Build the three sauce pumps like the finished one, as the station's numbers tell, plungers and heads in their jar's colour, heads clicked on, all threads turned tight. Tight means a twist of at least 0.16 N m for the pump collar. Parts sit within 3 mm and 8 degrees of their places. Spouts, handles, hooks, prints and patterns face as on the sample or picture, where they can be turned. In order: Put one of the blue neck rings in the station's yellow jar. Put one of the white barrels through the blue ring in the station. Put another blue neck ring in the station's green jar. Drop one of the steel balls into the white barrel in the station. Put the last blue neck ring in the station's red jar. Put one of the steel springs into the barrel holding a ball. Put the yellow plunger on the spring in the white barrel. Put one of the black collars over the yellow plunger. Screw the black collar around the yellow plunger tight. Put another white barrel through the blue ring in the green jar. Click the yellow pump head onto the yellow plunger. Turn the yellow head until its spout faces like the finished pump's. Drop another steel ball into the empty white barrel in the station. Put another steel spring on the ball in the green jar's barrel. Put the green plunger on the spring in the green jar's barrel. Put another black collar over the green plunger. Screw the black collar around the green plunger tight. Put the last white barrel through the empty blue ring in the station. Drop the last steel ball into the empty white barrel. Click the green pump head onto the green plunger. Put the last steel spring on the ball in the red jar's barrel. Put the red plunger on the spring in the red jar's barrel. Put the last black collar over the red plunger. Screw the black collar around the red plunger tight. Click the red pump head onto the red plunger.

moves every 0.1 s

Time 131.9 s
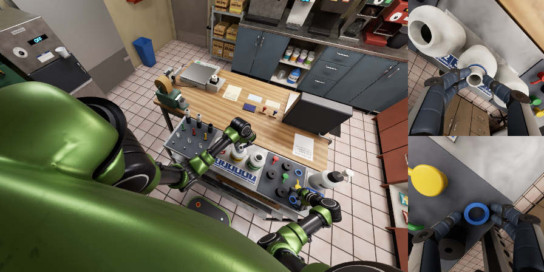C560 R637730270501600497523497403053t500464646i512534646m488535647e563657219 L558691340495600498599505511019t500518644i512483646m488481646e478653285

hold
hold
Rt500505500i500495500m500495500 Lt500490496i500508497m500510497
R499501499t500504501 L499499500t500501500i500501500m500501500
Rt500504501i500495500m500495500 Lt500502500i500499500m500498500
Rt500504501i500495500m500495500 L499498499t500502500i500497500m500497500
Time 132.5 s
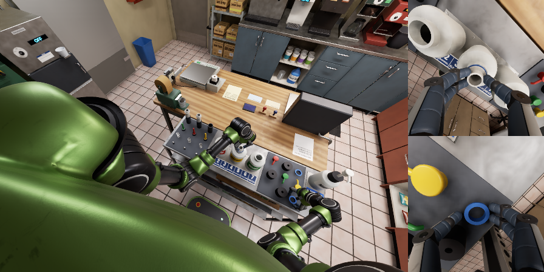C560 R637731270501600497523497403048t500466645i512531647m488531647e563657220 L558692340495600498599505511022t500520645i512483646m488480646e478653285

Rt500505500i500495500m500495500 L499493499t500503500i500496500m500496500
Rt500505500i500495500m500495500 L498487499t500506500i500491500m500493500
Rt500505500i500495500m500495500 L493479498t500506500m500495500
R499501498t500501500i500495500m500495500 L485476496
R499496498i500499500m500499500 L469483493t500503501
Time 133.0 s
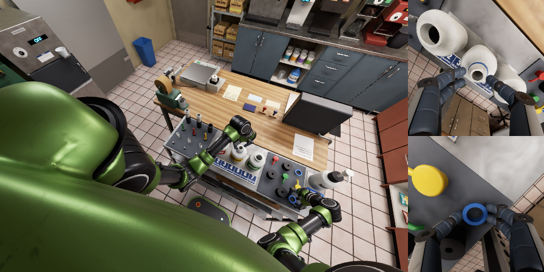C560 R637730270501600498523497403040t500468646i512525647m488525647e563657219 L556686340495600498599505511037t500527645i512474646m488473646e477654285

R498488499t500508498i500495499m500495499 L454494491500500499500i500499501m500499500
R493473502t500516496i500491497m500491497 L442506492
R484459506t500519494i500487496m500487496 L436513494
R471452513t500517495 L433519496
R461452520t500517495i500486495m500486495 L434522499501500500500
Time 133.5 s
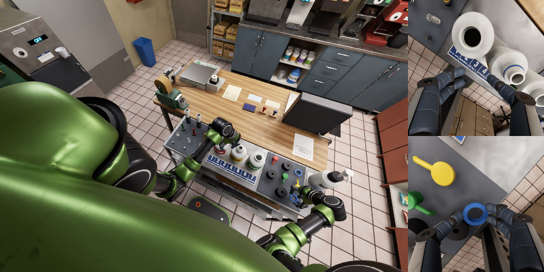C560 R634721271501600497523497403036t500471645i512525647m488524647e559657218 L536687338496600499599504511039t500529646i512473647m488472646e463657275

R453457526 L435526502
R450462530i500486496 L437528505501499499500
R449467534 L439530508
R449470536 L440531510
R449472539 L442533512
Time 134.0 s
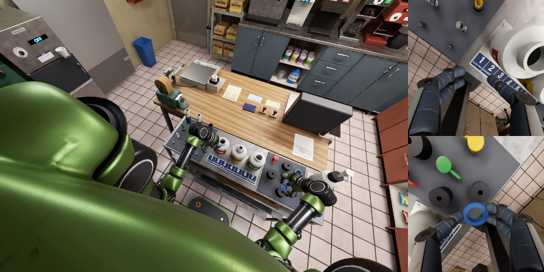C560 R613703285501600496523496403036t500471645i512524646m488524646e552657213 L507700340498600499599502512039t500529646i512473647m488472646e454657262

R450474541 L444535513501500500500
R451476544 L451538514
R452477546 L460538513
R454478549 L474532509
R456480549 L485524504500500500500
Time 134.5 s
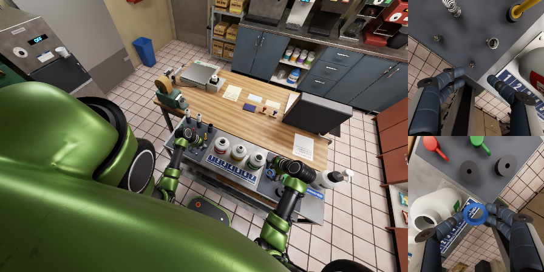C560 R593693304501600496523496403036t500471645i512524646m488524646e555657216 L488715346498600500599502512039t500529646i512473647m488472646e456657259

R461483548 L494514501
R466487543
R476494532
R485500520
R493502510
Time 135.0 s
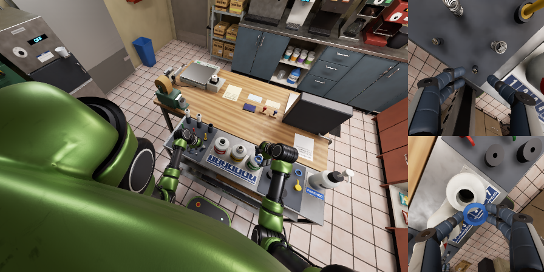C560 R580689320501600496523496403036t500471645i512524646m488524646e558657226 L487719346498600500599502512039t500529646i512473647m488472646e456657259

hold
hold
hold
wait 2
R501500498
R501500497 L501500499
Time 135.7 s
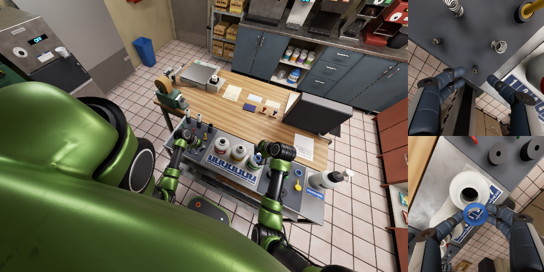C560 R579690322501600497523496403036t500471645i512524646m488524646e558657227 L487719346498600500599502512039t500529646i512473647m488472646e456657259

hold
R500500498
hold
hold
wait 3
R504501502499500503500 L500504499501501500500t500495500i500506500m500505500
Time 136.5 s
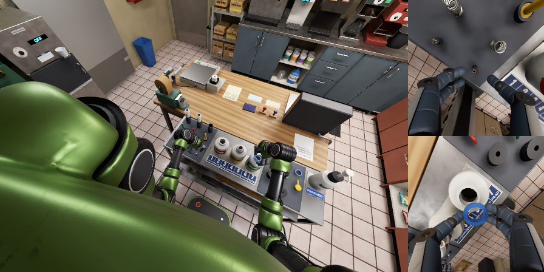C560 R579690321501600497523496403036t500471645i512524646m488524646e558657226 L487719346498600500599502512039t500529646i512473647m488472646e456657259

R508502505499500506500 L500510499501502500500
R512503507498500509500 L500517498t500495500i500506500
R513503508498500509500 L500521499t500495500i500505500m500505500
R513504508498500509500 L500521499t500495500m500504500
R512504507498500509500 L500517499t500498499i500502499m500501500
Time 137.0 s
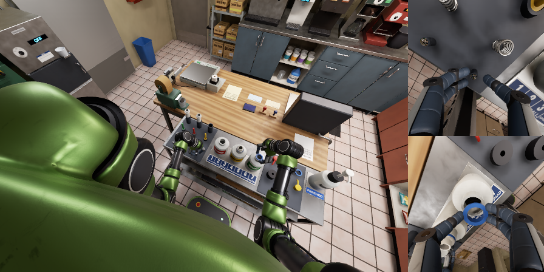C560 R584692324489599493524496403036t500471645i512524646m488524646e561655232 L487726346498600500599502510024t500521646i512481647m488479646e456657260

R508505504 L500510499t500493498i500507498m500505499
R504505502 Lt500498500i500502500m500501500
R502506500500500499500 L499501499t500493498i500505499m500505499
R501505499501500496500 Lt500502501i500497501m500500501
R499504499503500490500
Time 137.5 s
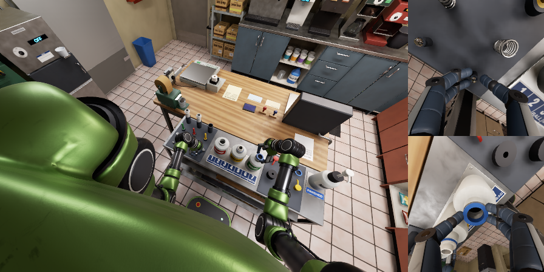C560 R586694326487599493524496403036t500471645i512524646m488524646e563655235 L487728346498600500599502510016t500517644i512484646m488482646e456657260

R496504498504500485500
R496502498504500487500
R498501498502500492500
hold
Rt500516496i500485495m500485496
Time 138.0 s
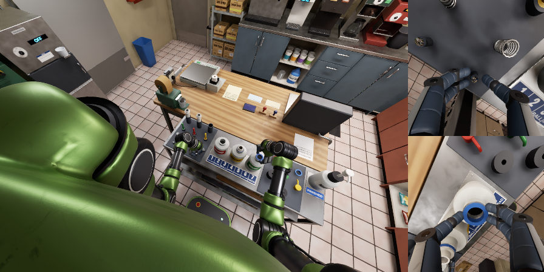C560 R585695325501600497523497403036t500471645i512524646m488524646e560656231 L487728346498600500599502510021t500519645i512482647m488481647e456657260

hold
hold
Rt500508498i500493498m500493498 L500500499t500495500i500505500m500506500
Rt500501500i500500501m500501500
R500501499t500499500i500502500m500502500 Li500505500m500506500
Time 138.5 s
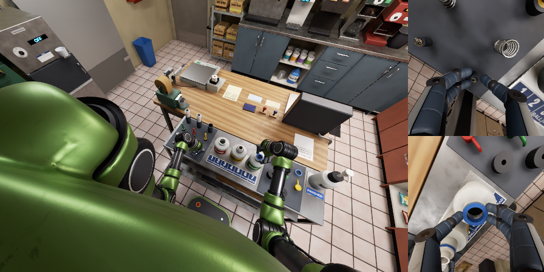C560 R585695325501600496523496403038t500470645i512525647m488525646e560656231 L487729346498600500599502510013t500515645i512485647m488486647e456657260

Rt500498500i500503500m500503500 L500500499t500495500i500505500m500506500
Rt500497500i500503500m500503500 Lt500495500i500505500m500503500
R500499499t500493500i500509500m500509500 Li500505500m500501499
R500494499t500493500m500510500 Lt500495500i500506500
R501489499t500496500m500507500 L500498499t500498499i500502499m500505498
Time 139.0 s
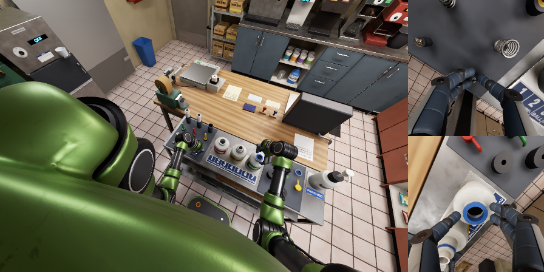C560 R585694325501600496523496403054t500463645i512534647m488534646e560656231 L487729346498600500599502510005t500511646i512490648m488487647e456657260

R508487498t500500501m500503500 L500493499t500495498i500504498m500508498
R517490496i500501500 L501484498t500495497i500504497
R532499493500499500500 L507469496t500495498i500504498m500507498
R546508490t500501500 L515456493t500495498m500506498
R556515488 L528450488i500504499
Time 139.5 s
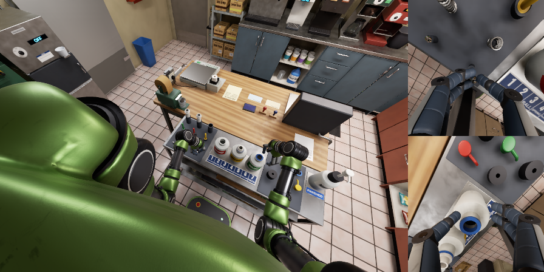C560 R597693323501600496524496403054t500463646i512535647m488536646e563655232 L490718345498600501599502510002t500510645i512491646m488490647e456657258

R560519487 L540450485t500495498m500506498
R562520487501499500500 L551454483t500494497i500505498
R562521487 L557458483t500493497m500507497
R562521488500499499500 L561463485i500505498m500508497
R562521488500499499500 L564466488
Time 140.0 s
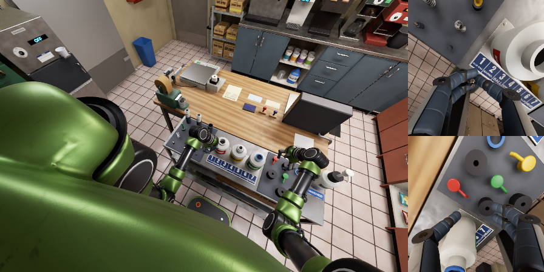C560 R623702319500600497525497403054t500464646i512535647m488536646e571653236 L512700339498600501599502510000t500505643i512495645m488495645e454657261

R561521488 L566469491
R561522488 L567470494t500502503i500500502m500499502
R561523488 L567472497t500501503i500501502m500500502
R560523488500499499500 L568474500t500502502i500499501m500498501
R556522488 L566477503t500498499i500502499m500503499
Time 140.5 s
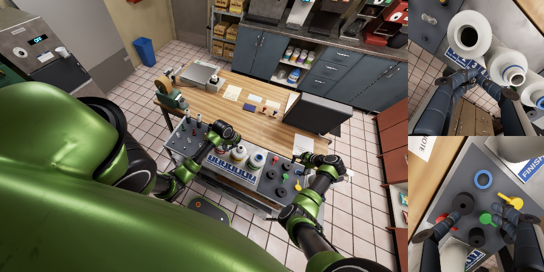C560 R646711314500600497526497403054t500464646i512535647m488536646e585648242 L537689337498600501599502510000t500506645i512495647m488494647e464657275

R549520489 L562480505t500494497i500506498m500506498
R535517492 L549489506t500492496i500507497m500508497
R521514495 L535499505
R508508497 L518508504m500505498
L507511502
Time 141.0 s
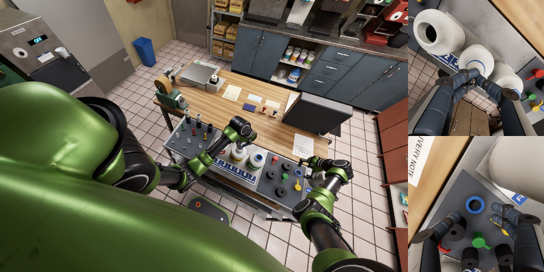C560 R660719311500600497526497404054t500464646i512535647m488536646e596641246 L557686339498600500599502510000t500504644i512497646m488497646e476654284

L500509500
hold
hold
hold
hold
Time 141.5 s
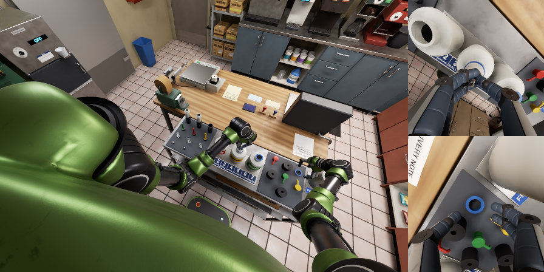C560 R660719311501600497526497404054t500464646i512535647m488536646e596641246 L558689339498600500599502510000t500504644i512497646m488497646e476654284

hold
L498499500
R498498501 L497499500
hold
R498498501
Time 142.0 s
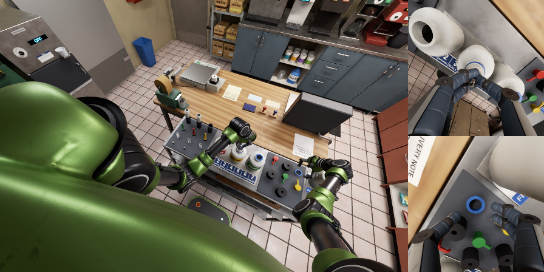C560 R660719312501600497526497404054t500464646i512535647m488536646e597641247 L558688340498600500599502510000t500504644i512497646m488497646e476654284

hold
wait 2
Lt500496498i500503498m500503498
L498500500t500504500i500495500m500495500
Lt500513501i500486501m500486501
Lt500516501i500484501m500484501
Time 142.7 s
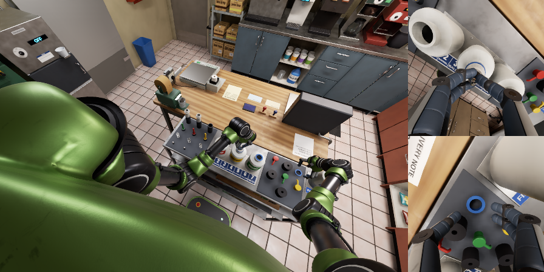C560 R660719312501600497526497404054t500464646i512535647m488536646e596641247 L557689340498600500599502510003t500510644i512490646m488490646e476654284

Lt500514501m500486501
Lt500511501m500490500
L499500499t500504500m500496500
Lt500501500m500499500
Lt500499500m500501500
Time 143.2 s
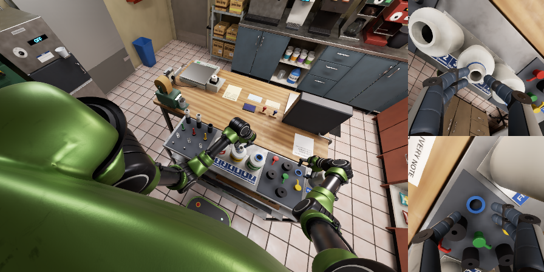C560 R660719312501600497526497404054t500464646i512535647m488536646e596641247 L557689340498600500599502510026t500522645i512480647m488479646e476654284

hold
hold
R498505499
R498512499
R499522499
R499527500
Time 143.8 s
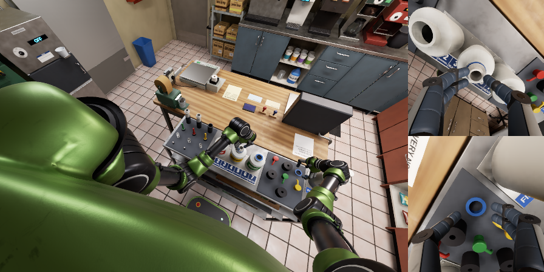C560 R660723312501600497526497404054t500464646i512535647m488536646e597640247 L558689340498600500599502510025t500522645i512480647m488480646e476654284

R499526500
R499520500
R498511499
hold
hold
